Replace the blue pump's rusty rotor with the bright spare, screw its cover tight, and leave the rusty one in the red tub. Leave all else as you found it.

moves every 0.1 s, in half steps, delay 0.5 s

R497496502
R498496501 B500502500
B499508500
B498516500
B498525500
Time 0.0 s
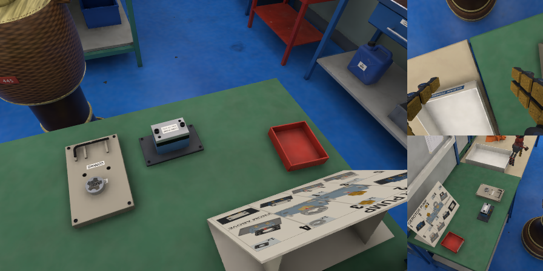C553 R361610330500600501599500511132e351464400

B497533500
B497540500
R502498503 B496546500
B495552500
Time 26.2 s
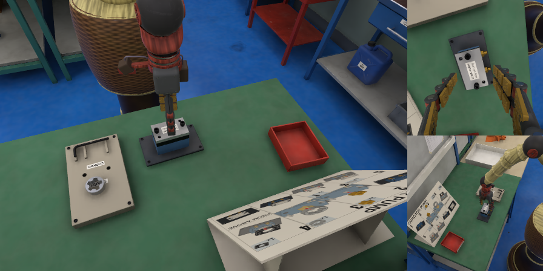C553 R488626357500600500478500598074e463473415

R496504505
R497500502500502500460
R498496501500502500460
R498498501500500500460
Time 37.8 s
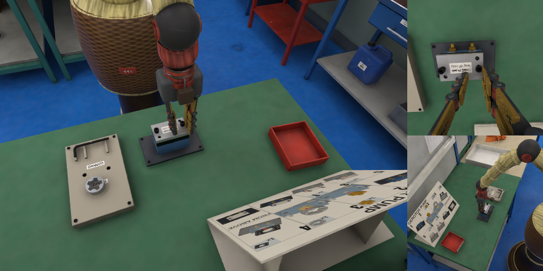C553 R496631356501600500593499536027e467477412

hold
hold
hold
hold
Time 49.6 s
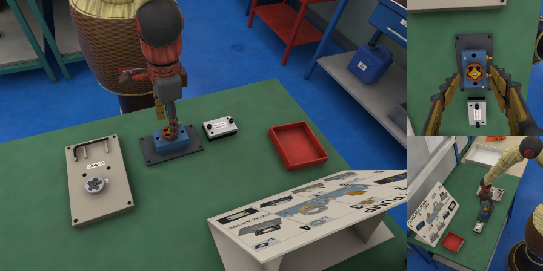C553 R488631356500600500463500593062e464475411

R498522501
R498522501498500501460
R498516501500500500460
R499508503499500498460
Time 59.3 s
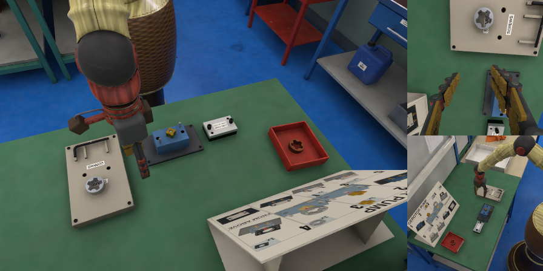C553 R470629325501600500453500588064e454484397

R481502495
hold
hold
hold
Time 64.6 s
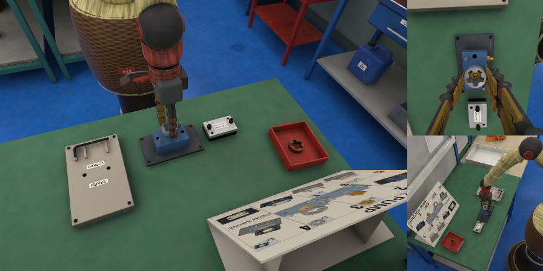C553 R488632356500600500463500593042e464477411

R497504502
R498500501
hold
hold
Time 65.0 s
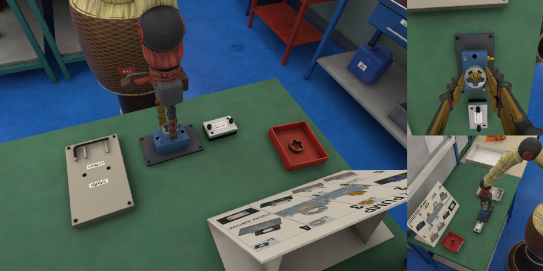C553 R488634355500600500463500593042e465478410

hold
R498502501
R498506501
R497508502
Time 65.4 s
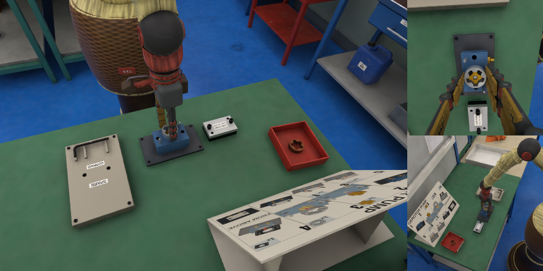C553 R488635356500600500463500593042e465479409

R498506501
hold
hold
R498498504500500500520
hold
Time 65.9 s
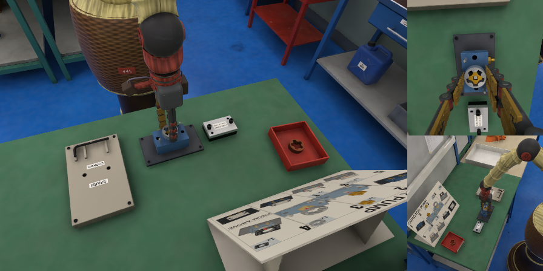C553 R488637355500600500463500593042e465480409

hold
hold
hold
hold
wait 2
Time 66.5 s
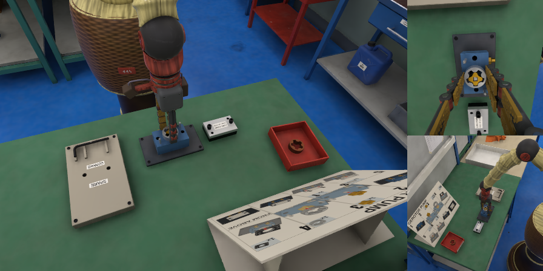C553 R488637355500600500463500593042e465480408

hold
hold
R498490501
R498482501
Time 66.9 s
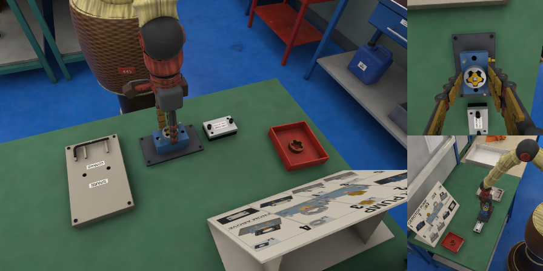C553 R488638356500600500463500593060e465480408

R504468502
R511462507499500498512
R531464516
R550476526
R572486531
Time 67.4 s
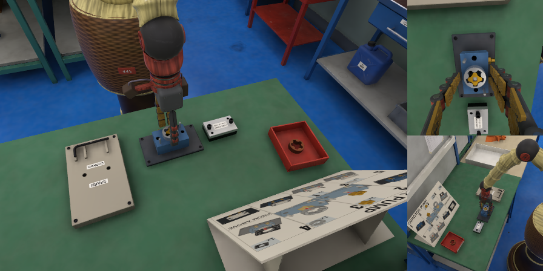C553 R488637355500600500463500593062e465479409

R583496534
R587506536
R585512537
R577520535
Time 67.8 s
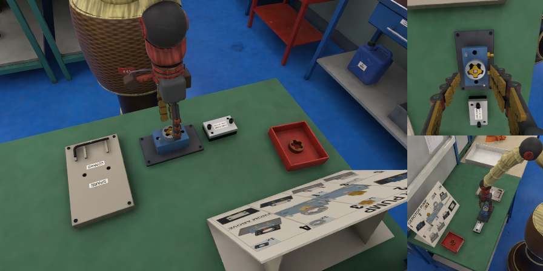C553 R493631358501600500463501593062e467476414

R568524531
R549520524
R532512514
R512504509
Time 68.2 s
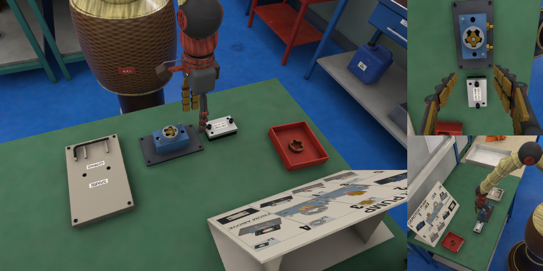C553 R510631364500600500464500593074e477477417

hold
Re514498480
hold
R498498501
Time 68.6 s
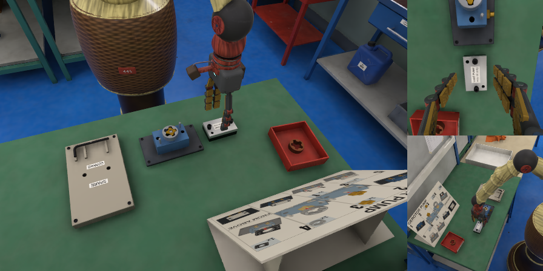C553 R523636370499600500464500593074e484481418

hold
hold
R497504502
R498516501
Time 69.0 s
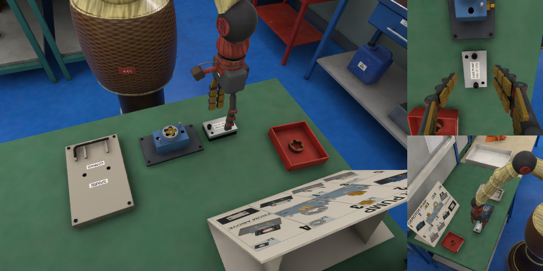C553 R524636370500600500463500593074e485481417

R498534501
R500546500
R500548500
R498540501500500500460
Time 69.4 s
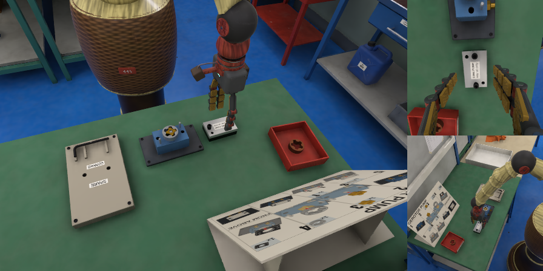C553 R524637370500600500463500593074e485481417

R497526502500500500460
R497514502500500500460
hold
hold
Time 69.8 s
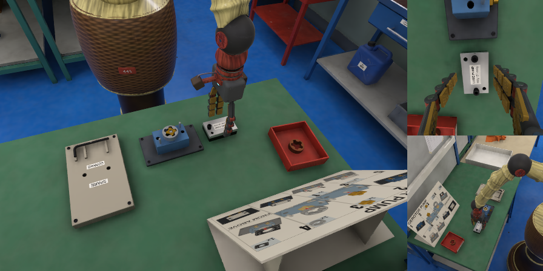C553 R524646370500600500463500593074e488487413

R498496501499500498460
R498498501499500498460
R497498502500500500460
R498496501500500500490
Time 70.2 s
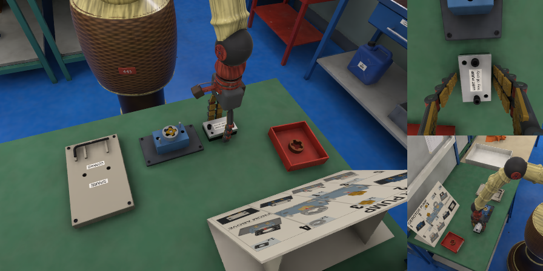C553 R524650370500600500463499593074e490490411

R498496501500500500490
R498496501500500500490
hold
hold
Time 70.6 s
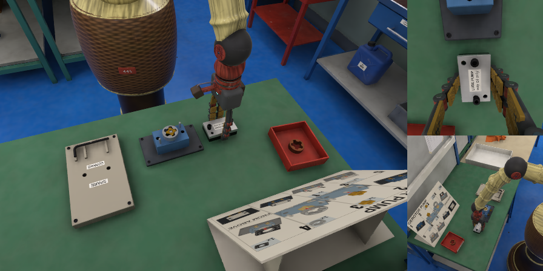C553 R524650370500600500463500593055e490490411

hold
hold
hold
hold
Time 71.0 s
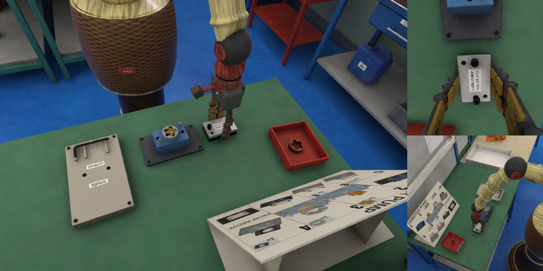C553 R524650370500600500463500593055e490490411

R498490501
R497480502
R493456500
R489432497
R482406494
R472398491
R457406484
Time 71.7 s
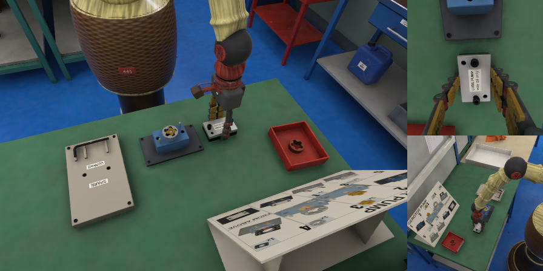C553 R524650370500600501463499593055e489489411

R441430480
R422460472
R408480464
R400492462
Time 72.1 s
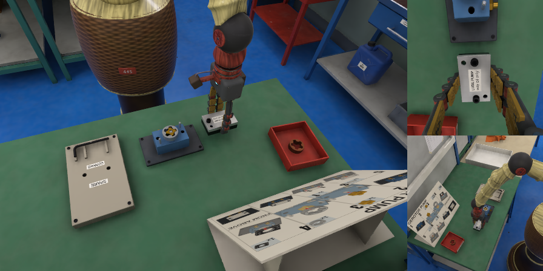C553 R522636369500600500463500593055e482479417

R401496464498500501500
R416502473
R438508482
R465514488
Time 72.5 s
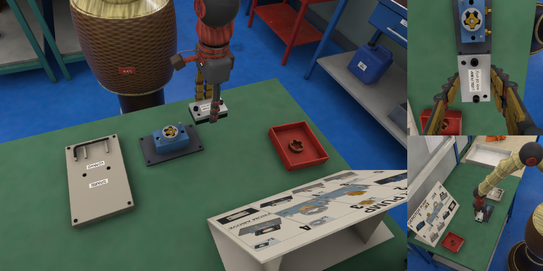C553 R509625364501600501463500593055e472473418

R485518495
R497514499
R498506501
Re508504481
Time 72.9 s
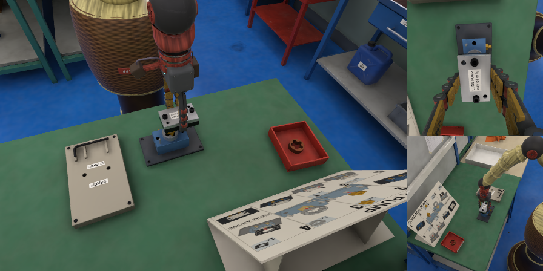C553 R491626357501600500463500593055e464473414

hold
R497494502
hold
hold
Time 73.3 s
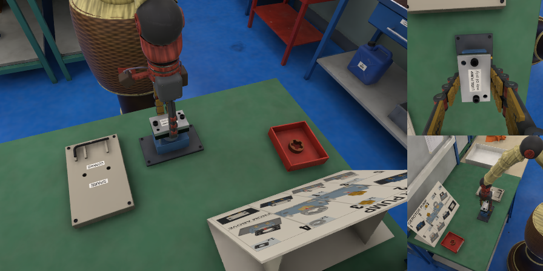C553 R488630356500600500463500593055e464475412

R499494503
R499498503
R499502503
R499504503
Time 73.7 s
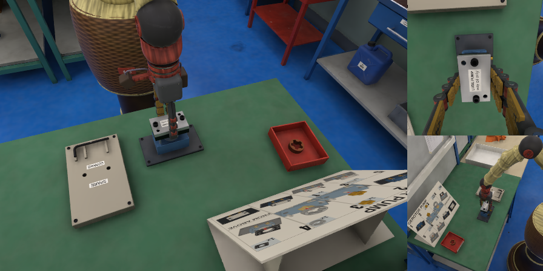C553 R488631356500600500463500593055e464475411

R498506501
R497506502
R497506502
R499500503
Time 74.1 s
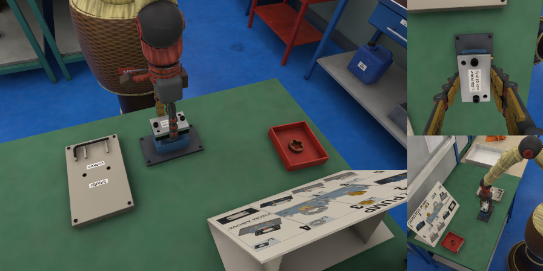C553 R488632356500600500463500593055e464476410

hold
hold
R497496502
R497500502
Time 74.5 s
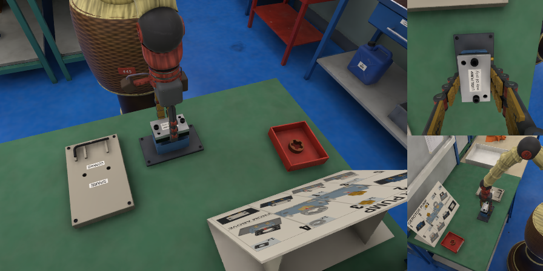C553 R488634356500600500463500593055e465477409

R498504501
R498506501
R498504501
R498500501
R498498504
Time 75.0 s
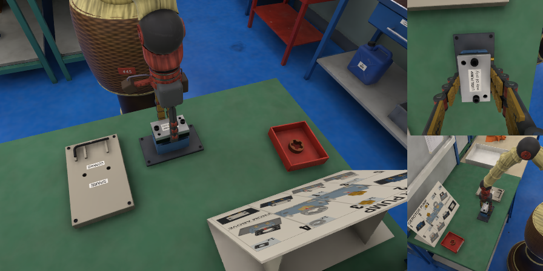C553 R488635356500600500463500593055e465477409

hold
hold
R497498502500498500515
hold
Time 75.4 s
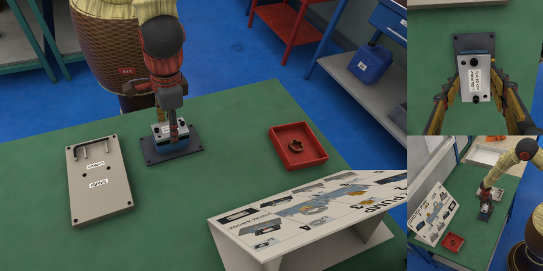C553 R488637356500600500463500593055e466479407

hold
hold
hold
hold
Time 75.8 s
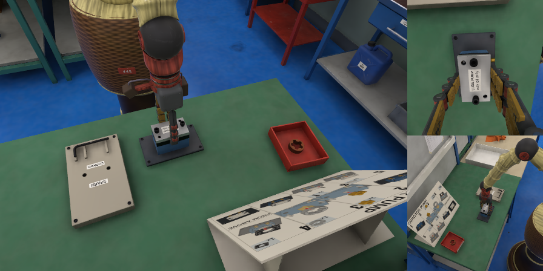C553 R488638356500600500463500593055e466479407

hold
hold
hold
hold
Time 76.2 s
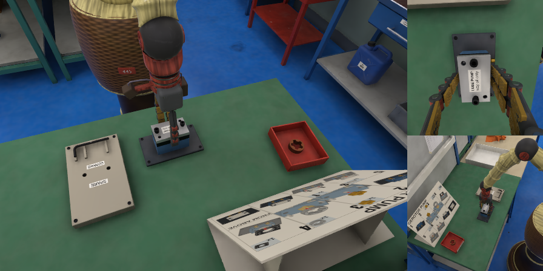C553 R488638356500600500463500593070e466479407

R498488501
R499478503
R499462503
R498452504500502500500
R499448503500512500500
R500456504500524500460
R502470508500542500460
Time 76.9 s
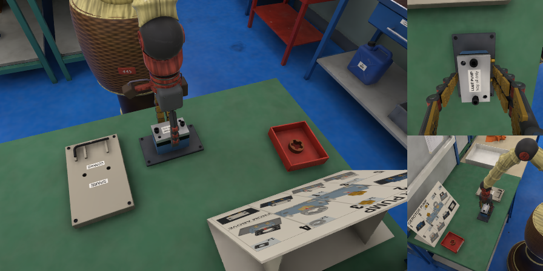C553 R488637356500600500462500593070e466479407

R504484511502558499460
R507494515502570499500
R508496516500574500500
R508498516500574500461
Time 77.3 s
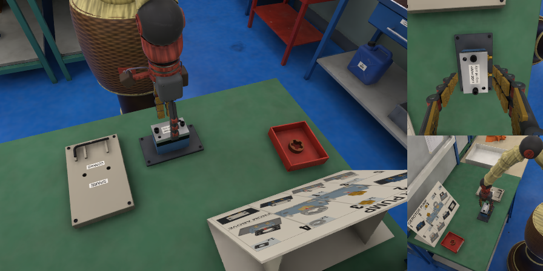C553 R488628356500600500468500595070e464473413

R508496516499574498500
R507498515501576497500
R507498515502576499500
R507498515502576499500
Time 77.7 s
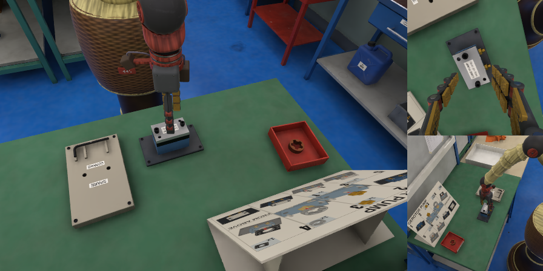C553 R490625358500600500510500599061e464472415

R507498515500572500500
R504504514500560500500
R503510512500544500500
R500516507501526497500
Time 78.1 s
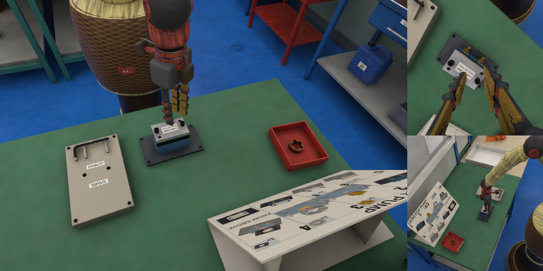C553 R492626361500600500560500580027e465471417

R499518503
R498516501500502500500
R498510501
hold
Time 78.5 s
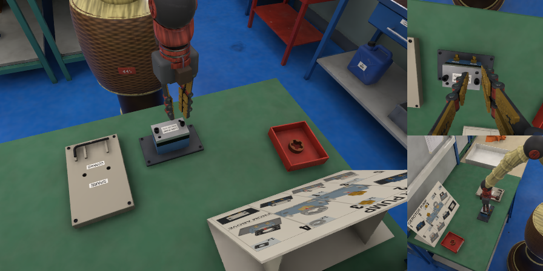C553 R493627364500600500590500544026e466472417

hold
hold
R487496498
R482498490
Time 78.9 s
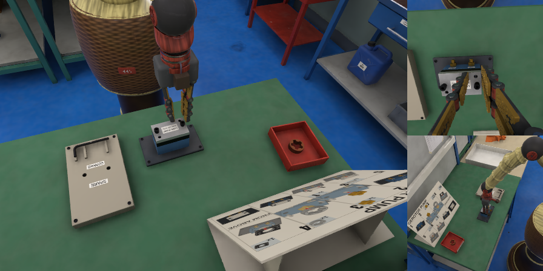C553 R493630364500600500593500537026e467473415

R492498475
R506498459
R511496444
R514496445
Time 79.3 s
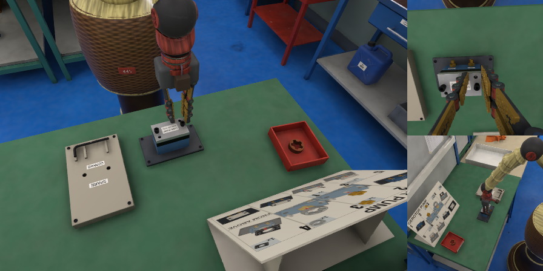C553 R494631364500600500593500537026e467474415

R514496466
R512496493
R494496541
R475496575
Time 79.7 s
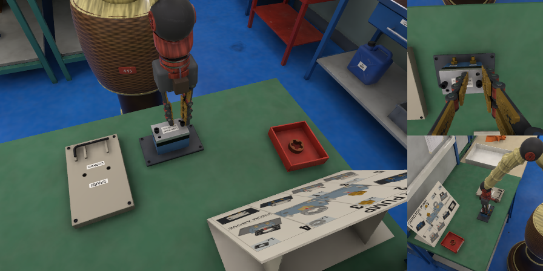C553 R494631361500600501593499538028e467475413

R467496562
R472496519
R493496476
R505498455
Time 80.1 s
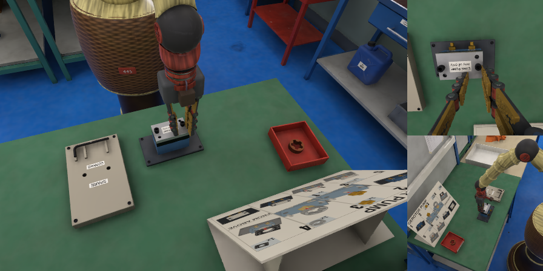C553 R497631354500600501593499537026e468477411

R512498439
R514496442
R514496466
R517496485
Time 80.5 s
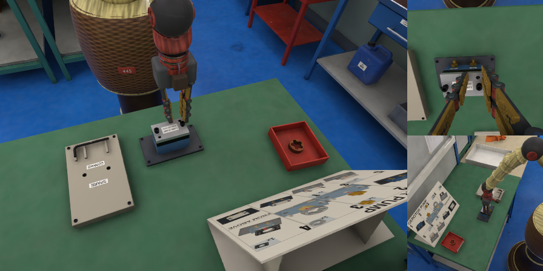C553 R492631364500600500593500537028e466474415

R495496538
R475496575
R465496563
R472496519
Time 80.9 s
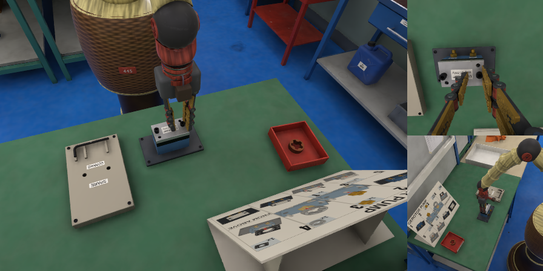C553 R495631356500600502593499538029e468477410

R492498475
R505500455
R512498439
R513498443
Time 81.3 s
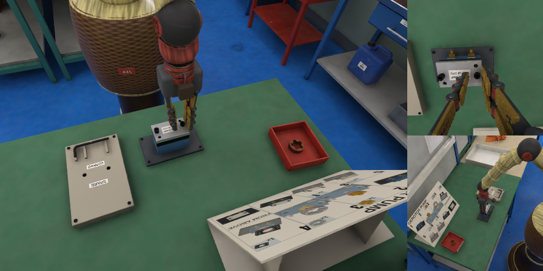C553 R495631360500600501593500537026e468475414

R515496467
R513498494
R494496541
R475496575
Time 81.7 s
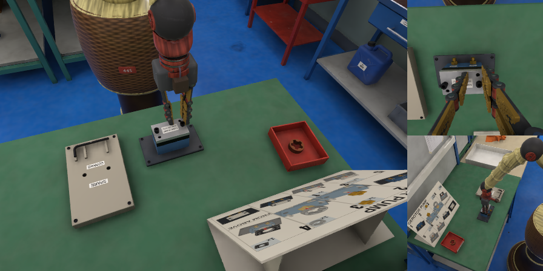C553 R494631361500600501592499538027e467475413

R467496562
R473496517
R492498475
R507500454
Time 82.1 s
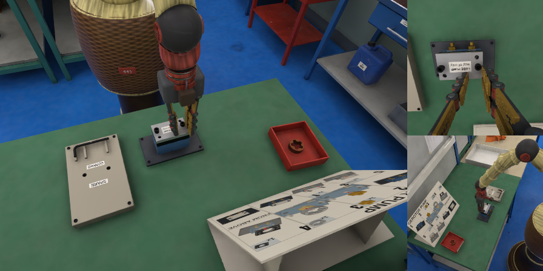C553 R497631354500600501593500537026e468477411

R516498437
R514498442
R514496466
R511498496
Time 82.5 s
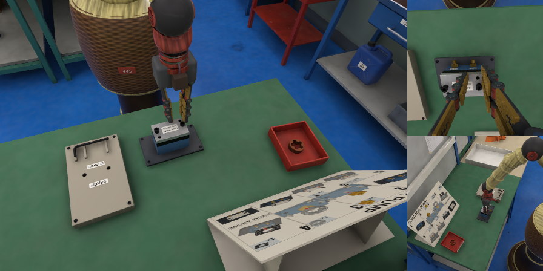C553 R492631364500600500593500538028e466474414

R493496542
R475496575
R469496561
R474496518
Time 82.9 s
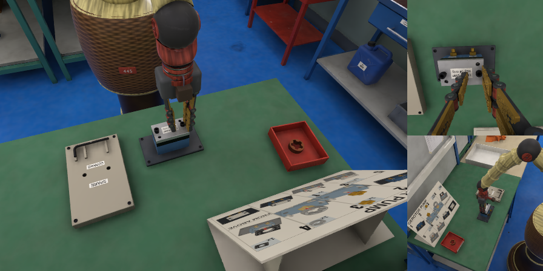C553 R496631354500600502593499537027e468478409

R492498475
R507500454
R516500437
R513500441
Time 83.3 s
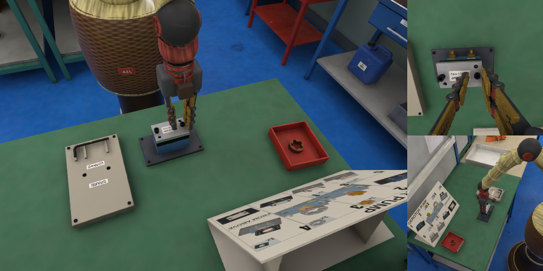C553 R495631361500600501593500537026e468475414

R517500466
R513500494
R494498541
R474496577
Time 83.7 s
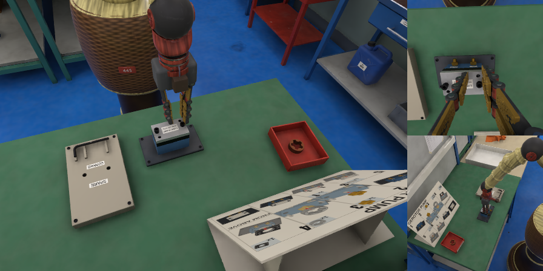C553 R493630361501600501592499538028e467475413

R467496562
R472496519
R492496475
R507500454
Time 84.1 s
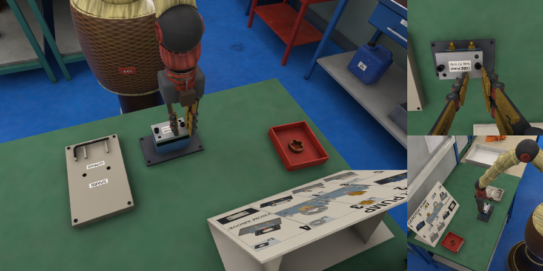C553 R497631353500600501593500537026e469478410

R517500436
R515500440
R516498465
R514500489
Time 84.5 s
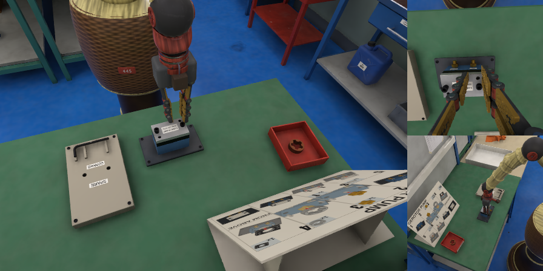C553 R492631364500600500593500538028e466474415

R494498541
R476496577
R476496568
R488496531
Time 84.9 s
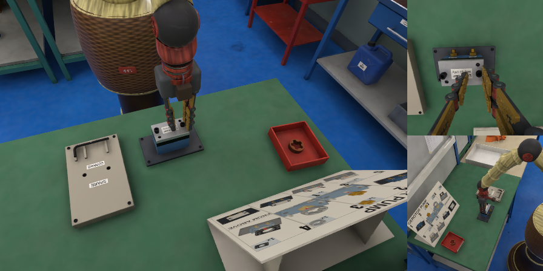C553 R495631356500600502592499538028e468477410

hold
hold
hold
hold
